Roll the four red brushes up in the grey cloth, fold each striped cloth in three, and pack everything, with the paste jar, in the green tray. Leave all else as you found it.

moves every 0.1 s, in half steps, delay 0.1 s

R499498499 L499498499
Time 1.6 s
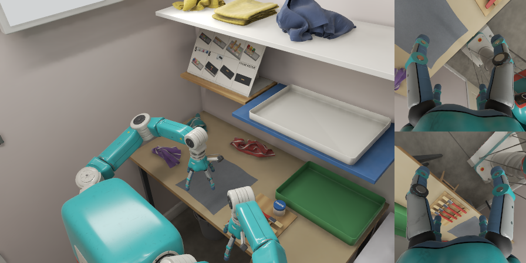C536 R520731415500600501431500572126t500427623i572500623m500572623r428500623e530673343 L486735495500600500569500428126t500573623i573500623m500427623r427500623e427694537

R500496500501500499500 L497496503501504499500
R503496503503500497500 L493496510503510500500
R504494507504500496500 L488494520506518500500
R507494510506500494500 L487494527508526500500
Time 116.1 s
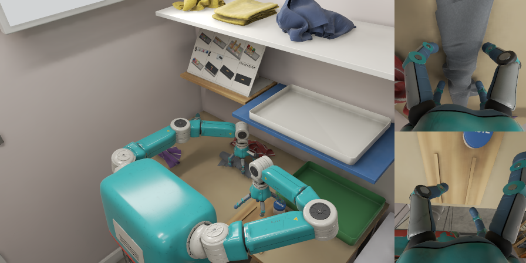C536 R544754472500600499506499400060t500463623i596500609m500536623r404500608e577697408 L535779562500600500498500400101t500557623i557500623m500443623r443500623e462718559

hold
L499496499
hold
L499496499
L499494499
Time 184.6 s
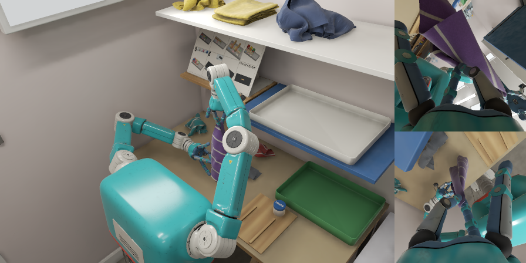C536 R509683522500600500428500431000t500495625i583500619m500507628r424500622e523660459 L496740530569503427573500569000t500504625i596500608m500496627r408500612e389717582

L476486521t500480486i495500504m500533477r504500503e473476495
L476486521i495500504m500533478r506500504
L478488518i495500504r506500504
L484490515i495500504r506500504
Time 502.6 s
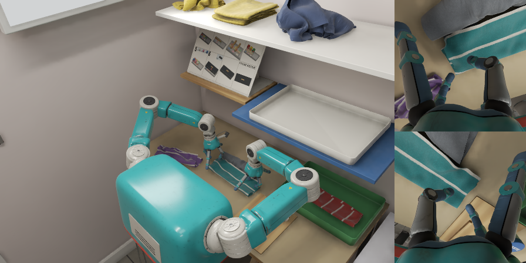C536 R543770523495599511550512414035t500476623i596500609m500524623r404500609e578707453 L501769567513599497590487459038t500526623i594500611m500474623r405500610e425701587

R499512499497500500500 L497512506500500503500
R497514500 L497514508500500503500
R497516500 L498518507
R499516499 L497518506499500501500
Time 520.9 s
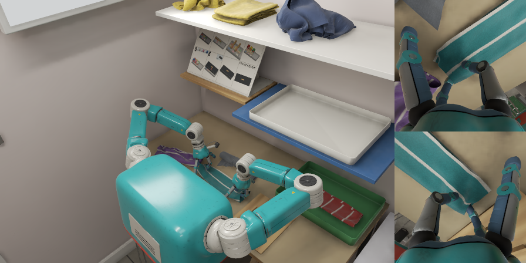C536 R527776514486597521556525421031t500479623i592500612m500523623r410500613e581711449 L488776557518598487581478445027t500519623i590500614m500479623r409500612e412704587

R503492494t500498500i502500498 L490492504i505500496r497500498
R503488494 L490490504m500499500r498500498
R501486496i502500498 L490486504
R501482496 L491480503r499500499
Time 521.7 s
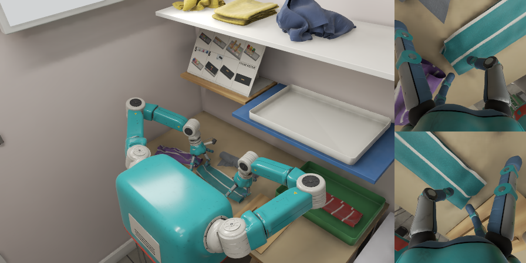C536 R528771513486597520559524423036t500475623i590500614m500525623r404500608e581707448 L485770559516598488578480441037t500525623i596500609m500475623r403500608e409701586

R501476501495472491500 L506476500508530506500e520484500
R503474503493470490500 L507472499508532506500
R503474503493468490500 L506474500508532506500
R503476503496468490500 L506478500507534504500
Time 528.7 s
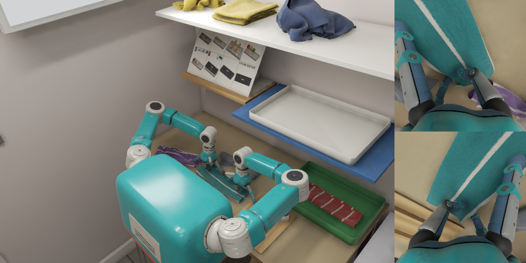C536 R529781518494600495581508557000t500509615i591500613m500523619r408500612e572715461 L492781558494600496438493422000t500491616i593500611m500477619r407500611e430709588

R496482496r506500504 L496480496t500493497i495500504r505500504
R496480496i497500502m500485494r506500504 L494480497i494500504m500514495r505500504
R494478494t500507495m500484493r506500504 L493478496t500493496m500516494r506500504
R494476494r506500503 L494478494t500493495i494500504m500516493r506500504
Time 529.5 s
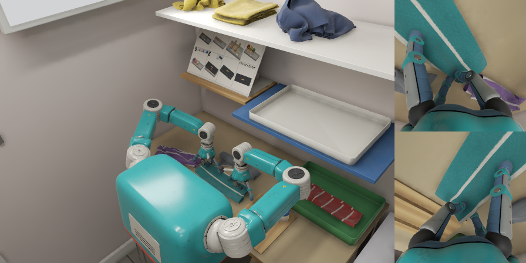C536 R527773516493600495581508558000t500510617i583500619m500524621r422500620e573711460 L490773556493600496438492422000t500490617i579500620m500477621r420500619e428705587

R497492497i502500499m500483492r503500502
Rr502500501 L499496499r503500501
hold
hold
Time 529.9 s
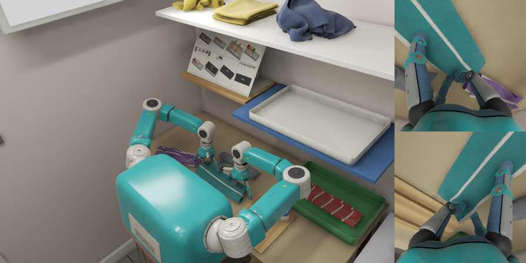C536 R527772516493600495581508558000t500510618i584500618m500523621r425500622e573711460 L490772556493600495438492422000t500490617i576500622m500477621r425500622e428705587

R499492499503498497500 L499492499501502499500
R499486499506498494500 L499486499504502496500
R497478497507498493500 L499480499506502492500
R496476496507496490500 L497476497509504489500e489480497
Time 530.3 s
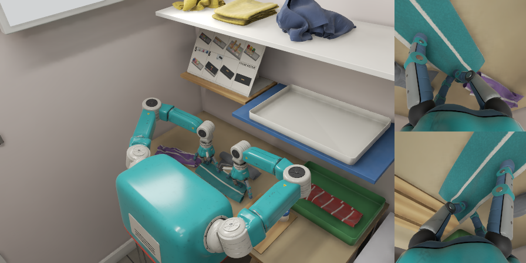C536 R527769516497600498581504559000t500510618i584500618m500523621r425500622e573708460 L490770556497600498437496422000t500490617i576500622m500477621r425500622e427703587

R497474497509496489500 L497474497510504487500
R499472496512496489500 L497472497510504487500
R499474496513496488500 L499474499510504487500
R499478499512496486500 L499476499510504487500
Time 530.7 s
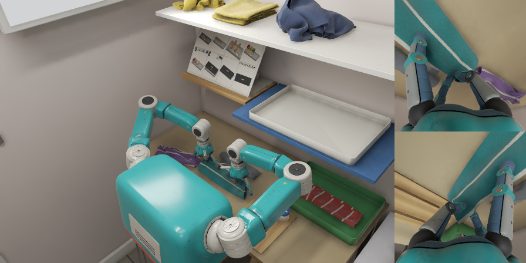C536 R527764515505600507579492561000t500510618i584500618m500523621r425500622e573703459 L490765556506600506435508425000t500490617i576500622m500477621r425500622e423699587

R500480500510496487500 L500478500512504486500
R501480501510498487500 L503480503513504488500
R507480504512498486500e494476500 L504482504512502489500
R510482507512498486500e496478499 L507482507512502489500
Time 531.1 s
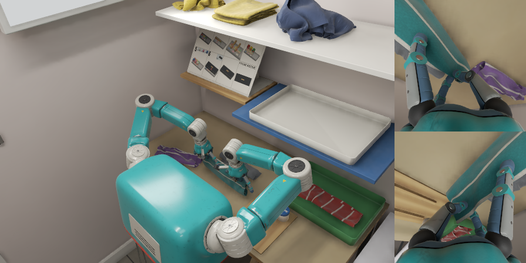C536 R528760516515598515576479561000t500510618i584500618m500523621r425500622e572698459 L491761557515598514434521428000t500490617i576500622m500477621r425500622e421697586

R510484510512498486500e496480499 L510484510513502488500
R514486512510498487500 L512484513513502488500
R518484516510496487500 L515484516513502488500
R518486516512496486500 L515486516513504488500
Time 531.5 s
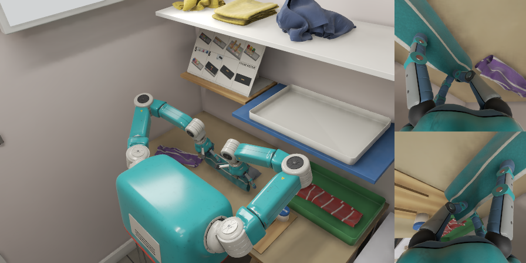C536 R532757519524594523572467561000t500510617i584500618m500523621r425500622e571695459 L494757560524594523436534431000t500490617i576500622m500477621r425500622e420696586

R518490516510498487500 L515490513512504489500
R515492513509500492500 L512492513509502492500
R513494510507500493500 L510494510507500493500
R508496506504498493500 L507494507506500494500
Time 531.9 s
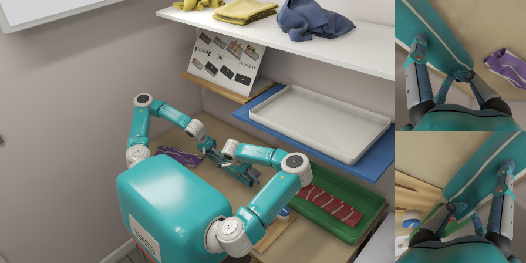C536 R535756523531590530569457559000t500510617i584500618m500523621r425500622e571694459 L497756563531590530437543435000t500489617i576500622m500477621r425500622e420697586

R503496503
hold
hold
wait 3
Le500524506
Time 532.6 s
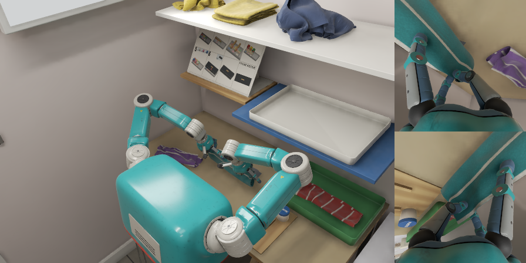C536 R536756523532590531568456559000t500510617i584500618m500523621r425500622e571693459 L498756564532590531438544436000t500489617i576500622m500477621r425500622e420697586

Le498544510
Le498548510
Le503548509
Le507554504
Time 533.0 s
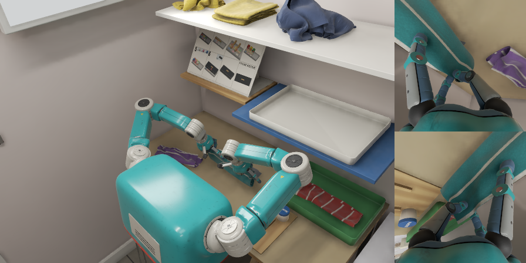C536 R536756523532590531568456559000t500510617i584500618m500523621r425500622e571693459 L498756564532590530438544436000t500489617i576500622m500477621r425500622e420706588

Le504552504
Le504538501
hold
hold
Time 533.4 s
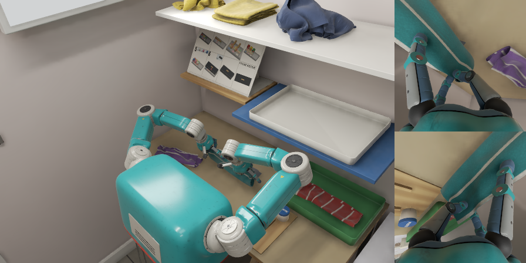C536 R536756523532590531568456559000t500510617i584500618m500523621r425500622e571693459 L498756564532590530438544435000t500489617i576500622m500477621r425500622e421714588

hold
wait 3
B500500498
B500500489
B500500472
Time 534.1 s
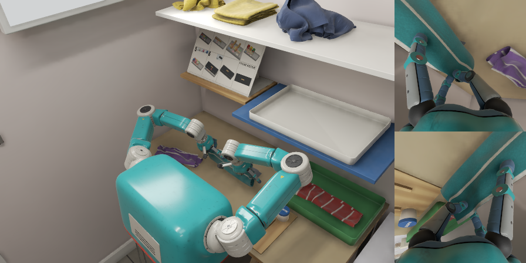C536 R536756523532590531568456559000t500510617i584500618m500523621r425500622e571693458 L498756564532590530438544436000t500489617i576500622m500477621r425500622e422714589

R500498497 L500496497 B500499455
L503496497500502500500 B500498444
B500496439
B500495439
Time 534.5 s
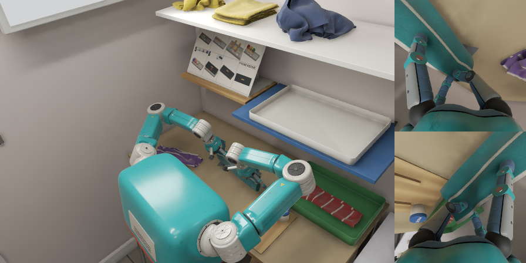C536 R545756512536590526575456549000t500510617i584500618m500523621r425500622e570693441 L513756558536590525429544445000t500489617i576500622m500477621r425500622e443714594

B500492448
B500490462
B500488479
L497498500
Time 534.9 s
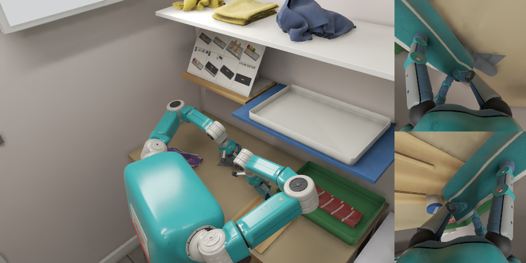C536 R552756501539590521581456538000t500510617i584500618m500523621r425500622e567693429 L527756551539590520422544456000t500489617i576500622m500477621r425500622e459714596

R494494500 L494496500
hold
R500498500
hold
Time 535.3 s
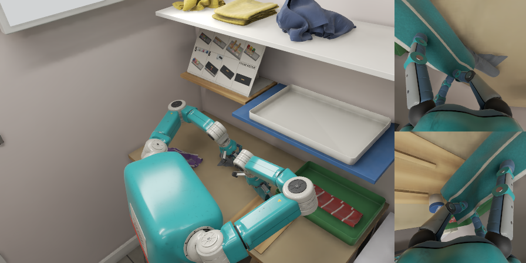C536 R551756501539590521581456538000t500510617i584500618m500523621r425500622e567693429 L526756550540590520422544456000t500489617i576500622m500477621r425500622e459714595

hold
hold
hold
hold
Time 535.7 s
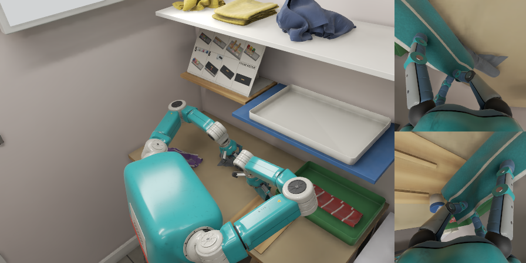C536 R551756500539590520582456538000t500510617i584500618m500523621r425500622e566693429 L526756550540590520422544456000t500489617i576500622m500477621r425500622e459714595

B500500500
hold
hold
R500498503 L499498501
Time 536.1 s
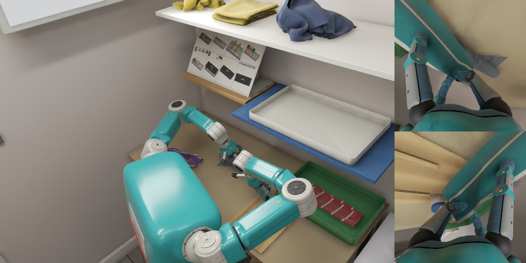C536 R550755499539590520582456537000t500510617i584500618m500523621r425500622e566693428 L526755549540590520422544457000t500489617i576500622m500477621r425500622e459714595

hold
hold
R496496499 L496496499
hold
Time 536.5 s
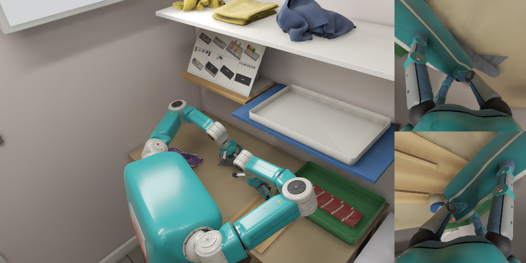C536 R551756500539590520582456537000t500510617i584500618m500523621r425500622e566693428 L526756550540590520422544457000t500489617i576500622m500477621r425500622e459714595

hold
hold
hold
L500498500
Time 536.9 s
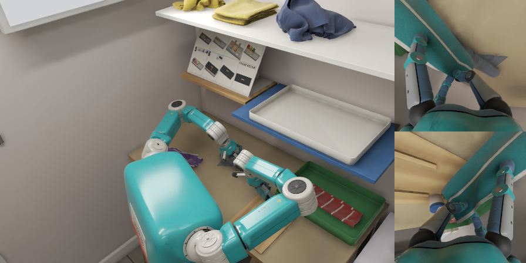C536 R551756500539590520582456537000t500510617i584500618m500523621r425500622e566693429 L526756550540590520422544456000t500489617i576500622m500477621r425500622e459714596

L501498499
R500498497
hold
hold
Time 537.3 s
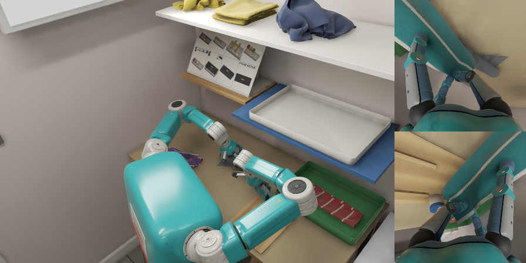C536 R551756500539590520582456537000t500510617i584500618m500523621r425500622e566693429 L526756550540590520422544456000t500489617i576500622m500477621r425500622e459714595

hold
hold
R499496499
hold
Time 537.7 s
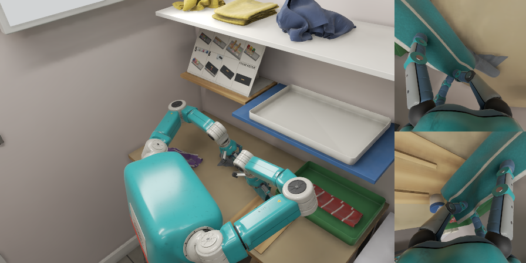C536 R551756500539590520582456537000t500510617i584500618m500523621r425500622e566693429 L526756550540590520422544456000t500489617i576500622m500477621r425500622e459714595

hold
hold
hold
R504496501503498497500 L503494500503500497500
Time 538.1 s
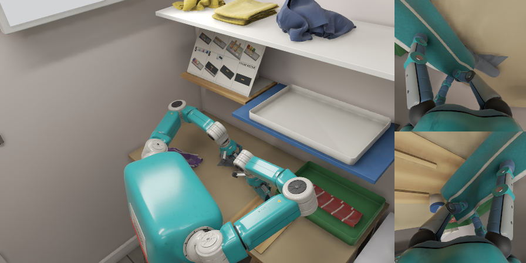C536 R551756500539590520582456537000t500510617i584500618m500523621r425500622e566693429 L526756550540590520422544456000t500489617i576500622m500477621r425500622e459714595

R510494504504496496500 L507492502507498496500
R517492506509496495500 L511492503510496496500
R523490506511494495500 L514490503511496495500
R528488503513492493500 L517490500513496493500
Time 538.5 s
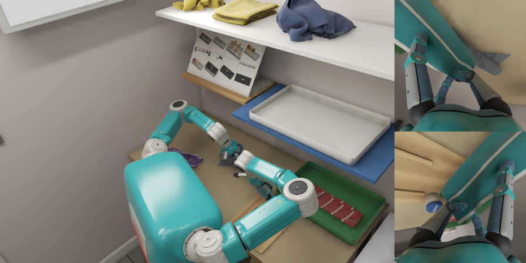C536 R554755502541587526579451538000t500510617i584500618m500523621r425500622e568693426 L528755551541587525424549457000t500489617i576500622m500477621r425500622e462714594

R532488502513492490500 L521490499514496492500
R534490501513492490500 L524490496517494492500
R534492501513492490500 L526490495517494492500
R537494498513492490500 L527492493514496492500
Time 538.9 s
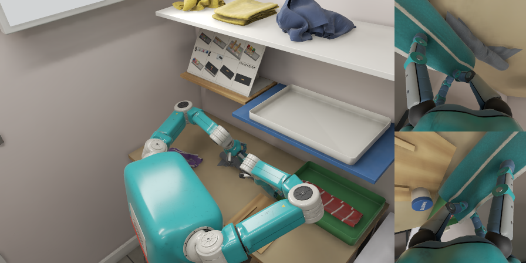C536 R562753503545582537573443537000t500511617i584500618m500523621r425500622e570694419 L534753551545581537428557461000t500489617i576500622m500477621r425500622e470714591

R535494496513492490500 L526494492513496493500e536488479
R535494494509494492500 L527494488510496493500e533478482
R540496489 L531494484e533486479
R543496484501498496500 L534496481501498496500
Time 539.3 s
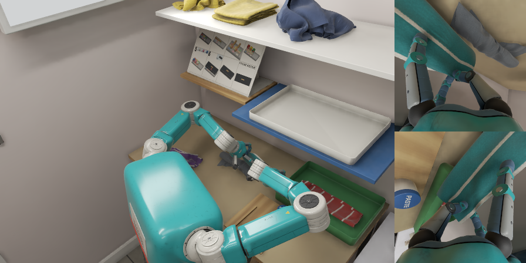C536 R570752502548576545568436536000t500511617i584500618m500523621r425500622e572696412 L540752549548576545432564464000t500489617i576500622m500476621r425500622e478711587

R544496480500496494500 L537496475
R547496474500496494500 L540496470501500496500
R550496471 L542496468500498494500
R551496470500498497500 L543496464e542484463
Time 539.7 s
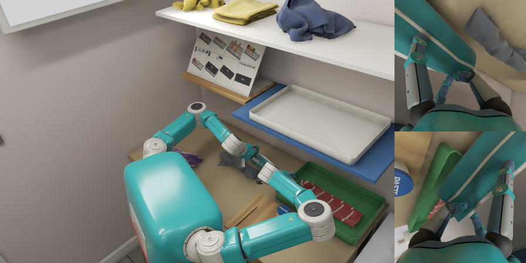C536 R581752497549574546565434538000t500511617i584500618m500523621r425500622e574696404 L549752543549574546434566464000t500489617i576500622m500476621r425500622e486712581

R553496468500496494500 L546496461501498496500e543476458
R554496464500496494500 L547494460
R556498463500496494500 L549496461501500496500
R556496466 L552496461501500496500
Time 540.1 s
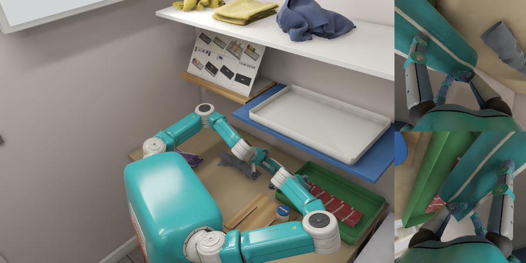C536 R593752490550572547561432539000t500511617i584500618m500523621r425500622e574697394 L560751535550573547436568463000t500489617i576500622m500476621r425500622e496709571

R556498466501498496500 L550496460501498496500
R556498466500496494500 L549496461500498494500
R557498467500496494500 L550496463
R556496471500498494500e496498476 L549498467501500496500
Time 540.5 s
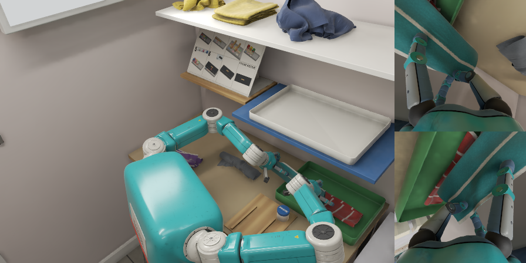C536 R606752483552570549558429541000t500511617i584500618m500523621r425500622e574698386 L571751527552571548439570463000t500489617i576500622m500476621r425500622e503710561

R554496473499498496500 L549498470501498496500
R554496476499496496500 L550496471
R556498477499496496500 L553498471499500499500
R558500477497496497500 L554500473499500499500
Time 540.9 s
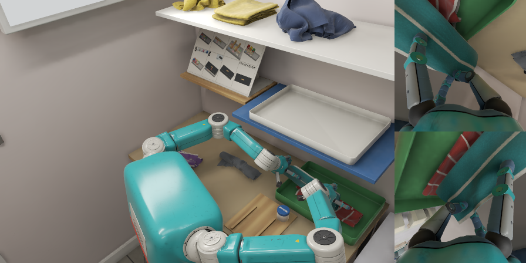C536 R619752477553569549554428543000t500511617i584500618m500523621r425500622e573698383 L583751521552569549441571462000t500489617i576500622m500476621r425500622e509710550

R561502480 L554500476499498496500
R560504484497496497500 L553500480
R555504491497496497500 L550504485499498499500
R548506501497498500500 L544508497497498500500
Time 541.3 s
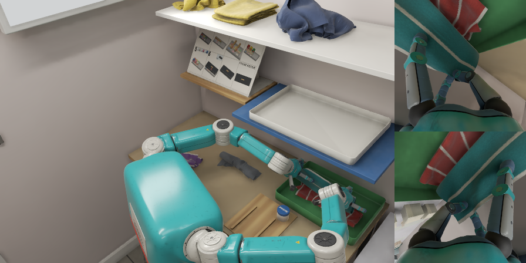C536 R632753474553569549552428546000t500511617i584500618m500523621r425500622e574700384 L595752516553569549442572461000t500489617i576500622m500476621r425500622e513711537

R542510509496498501500 L539510506497500500500
R536514515494498503500 L535516513497500500500
R529518516496500504500 L528520515497500503500
R521516516496500504500 L521518513
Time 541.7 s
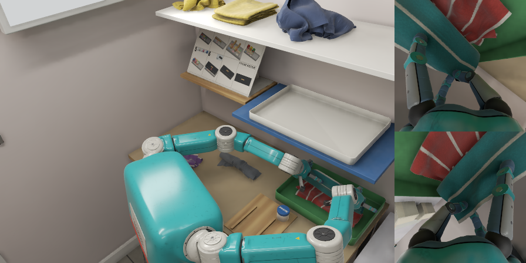C536 R641756476551572548553431549000t500511617i584500618m500523621r425500622e576704392 L603756518552571548442570459000t500489617i576500622m500476621r425500622e514714530

R514512512497500503500 L514512512
R506504506 L506504506
hold
R499496499
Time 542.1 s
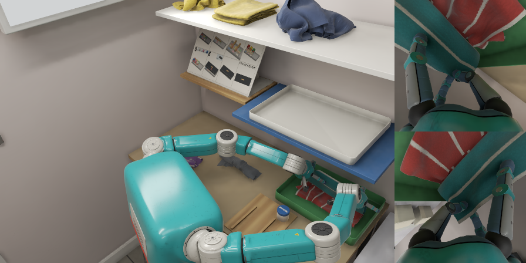C536 R644759478549574546554432550000t500511617i584500618m500523621r425500622e576706396 L606759520551571548441570459000t500489617i576500622m500476621r425500622e514715528

hold
hold
hold
hold
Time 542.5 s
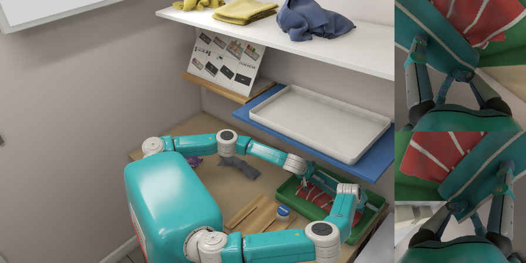C536 R644759478549574546554432550000t500511617i584500618m500523621r425500622e576706396 L606759520551571548441570459000t500489617i576500622m500476621r425500622e514715528

hold
hold
hold
R503498506 L503500503
R510500513 L507502507497500500500
